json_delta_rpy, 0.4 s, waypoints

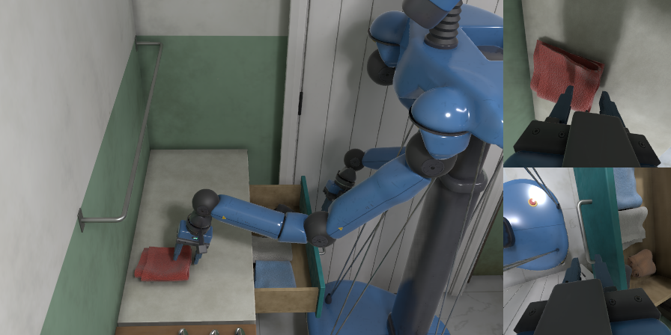R 203 -163 740, 36 27 -89, 93 -1 37, 28. L 673 96 827, 29 0 -96, -96 0 -29, 51. Base. Camera 543 1187 2014, -4 -79 -62, -100 4 2

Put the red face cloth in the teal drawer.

{"right": {"position": {"x": 0.2, "y": -0.2, "z": 0.0}, "rotation": {"roll": 0.1, "pitch": 0.0, "yaw": -0.1}}, "left": {"position": {"x": 8.4, "y": -1.2, "z": -27.0}, "rotation": {"roll": -0.1, "pitch": 3.2, "yaw": 0.0}, "grip": 0.50}, "base": {"forward": 0.5, "left": 0.0, "turn_left": 0.0}}
